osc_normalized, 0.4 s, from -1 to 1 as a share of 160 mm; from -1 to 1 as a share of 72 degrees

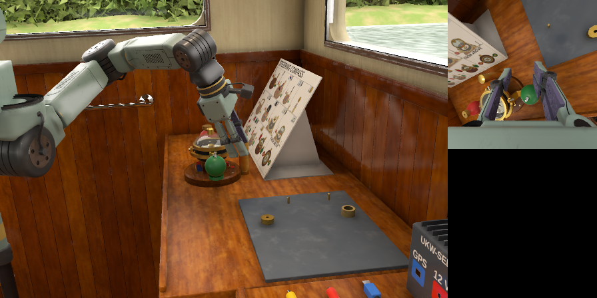R 703 -3 956, 40 13 -91, -49 -80 -34, 42. Base. Camera 437 -937 1266, 22 92 -32, 97 -25 -4

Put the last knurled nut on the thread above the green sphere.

[0.016, -0.522, -0.211, -0.151, 0.108, 0.510, 0.30, 0.000, 0.000, 0.000]
